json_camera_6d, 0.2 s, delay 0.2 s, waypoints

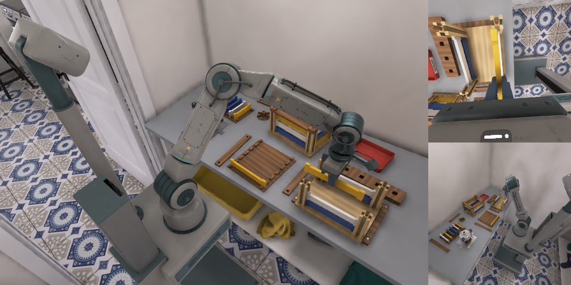R 378 121 907, 11 71 70, -68 57 -47, 9. Base. Camera 975, -13 -71 -69
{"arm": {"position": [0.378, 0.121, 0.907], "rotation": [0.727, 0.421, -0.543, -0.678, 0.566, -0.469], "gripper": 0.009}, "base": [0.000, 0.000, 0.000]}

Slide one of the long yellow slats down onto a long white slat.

{"arm": {"position": [0.389, 0.132, 0.893], "rotation": [0.728, 0.411, -0.548, -0.675, 0.569, -0.470], "gripper": 0.000}, "base": [0.000, 0.000, 0.001]}
